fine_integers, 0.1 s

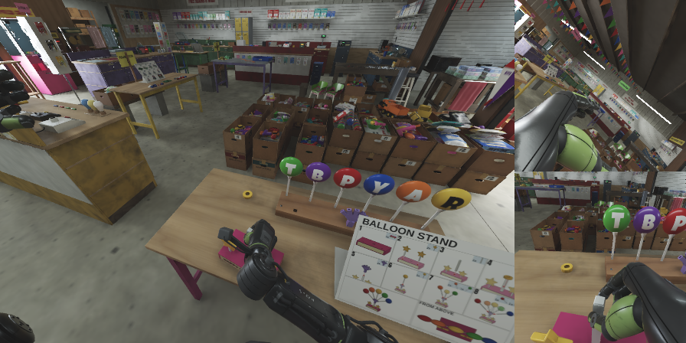R 425 57 178, 42 43 -80, 83 -53 15, 3, tips 16 34 124, 16 60 125, 7 45 63, -10 43 56, -22 42 51. L 332 367 622, 75 -66 5, -63 -73 -28, 96, tips 15 12 123, 21 -106 124, 4 -106 125, -13 -107 122, -28 -104 102. Base. Camera 107 9 698, 78 6 -63, 8 -100 0
42541,5717,17815,-24509,-14243,-9000,345,1569,3409,12398,1590,6048,12492,687,4460,6288,-992,4332,5568,-2170,4158,5126,33223,36688,62203,17300,-9530,20164,9600,1502,1197,12309,2112,-10564,12424,399,-10618,12530,-1256,-10691,12154,-2815,-10436,10223,0,0,0

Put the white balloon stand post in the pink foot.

42531,5603,17619,-24507,-14241,-9001,32,1723,4560,12019,1736,5065,12174,686,4462,6279,-1005,4361,5541,-2108,4092,5133,33241,36669,62205,17303,-9558,20171,9600,1500,1195,12310,2112,-10562,12425,399,-10616,12531,-1257,-10692,12153,-2816,-10435,10223,-22,9,1
